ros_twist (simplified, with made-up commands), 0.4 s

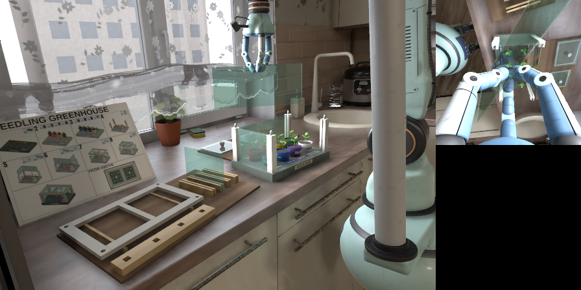R 364 62 361, 5 2 -100, 80 -59 3, 5, tips 0 -8 146, 10 6 148, -11 6 148. Base. Camera -236 773 397, 72 -63 -28, -67 -74 -7

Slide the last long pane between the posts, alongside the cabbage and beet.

twist: {linear: {x: -0.065, y: -0.201, z: -0.005}, angular: {x: -0.04, y: -0.04, z: 0.73}}
gripper: {position: 0.000}
thumb: {thumb_x: 0.000, thumb_y: 0.000, thumb_z: 0.000}
index: {index_x: 0.000, index_y: 0.000, index_z: 0.000}
middle: {middle_x: 0.000, middle_y: 0.000, middle_z: 0.000}
cmd_vel: {linear: {x: 0.000, y: 0.000}, angular: {z: 0.000}}
